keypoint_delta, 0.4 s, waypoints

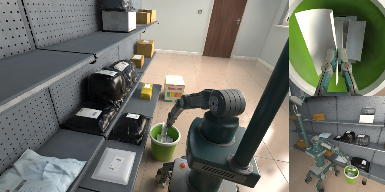R 259 1000 1177, -6 93 36, 98 13 -17, 1. Base. Camera 1356, 2 49 87, 100 -3 0

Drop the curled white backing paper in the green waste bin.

R499500501460495506538505493 B500500500
